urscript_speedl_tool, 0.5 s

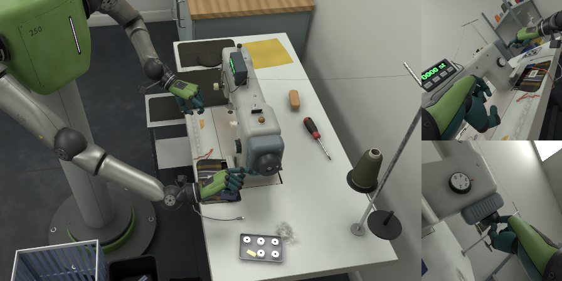R 112 1004 715, 90 41 -12, 42 -82 38, 0, tips 32 78 95, 29 102 124, 6 40 64, -10 37 59, -22 37 55. L -41 1018 1050, 44 86 -26, -73 51 46, 12, tips 18 -28 107, 18 -66 108, 6 -44 74, -10 -40 66, -22 -39 59. Camera 1127, 1 74 67, 100 -1 0

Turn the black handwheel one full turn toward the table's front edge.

speedl(in_tool([0.001, 0.001, 0.001, 0.00, 0.00, 0.00]), a=5) # right
rq_move(255) # right
set_thumb([0.000, 0.000, 0.000]) # right
set_index([-0.004, 0.010, -0.010]) # right
set_middle([0.000, 0.000, 0.000]) # right
set_ring([0.000, 0.000, 0.000]) # right
set_little([0.000, 0.000, 0.000]) # right
speedl(in_tool([-0.001, 0.000, 0.000, 0.00, 0.00, 0.00]), a=5) # left
rq_move(222) # left
set_thumb([0.000, 0.000, 0.000]) # left
set_index([0.000, 0.000, 0.000]) # left
set_middle([0.000, 0.000, 0.000]) # left
set_ring([0.000, 0.000, 0.000]) # left
set_little([0.000, 0.000, 0.000]) # left
